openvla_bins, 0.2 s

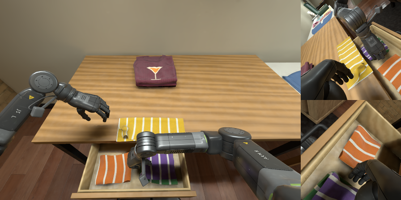R -35 308 581, 39 60 70, -92 25 29, 54, tips 15 12 125, 21 81 125, 4 81 126, -12 81 122, -28 83 109. L -232 80 527, -1 66 76, -100 0 -1, 53, tips 15 -12 124, 21 -81 125, 4 -81 125, -12 -82 122, -28 -83 109. Base. Head 0 46. Camera 1375, 0 -65 -76

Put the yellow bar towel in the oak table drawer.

124 122 122 128 128 128 144 128 128 128 128 128 128 128 128 128 128 128 128 128 128 128 128 128 128 128 128 128 143 128 128 128 128 128 128 128 128 128 128 128 128 128 128 128 128 128 128 128 128
